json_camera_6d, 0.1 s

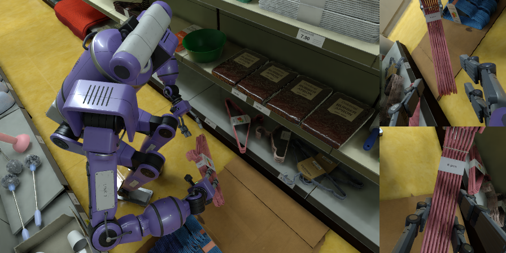R 85 245 1239, 26 -19 95, 80 -51 -32, 41. L 21 19 1428, 50 86 -10, -80 50 33, 74. Camera 1340, -11 -66 -74
{"right": {"position": [0.085, 0.245, 1.239], "rotation": [-0.544, -0.839, -0.022, 0.797, -0.508, -0.325], "gripper": 0.041}, "left": {"position": [0.021, 0.019, 1.428], "rotation": [-0.336, 0.090, -0.937, -0.797, 0.503, 0.334], "gripper": 0.074}}

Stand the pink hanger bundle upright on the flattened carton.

{"right": {"position": [0.085, 0.245, 1.239], "rotation": [-0.544, -0.839, -0.029, 0.798, -0.506, -0.328], "gripper": 0.028}, "left": {"position": [0.023, 0.021, 1.428], "rotation": [-0.337, 0.090, -0.937, -0.797, 0.503, 0.335], "gripper": 0.074}}
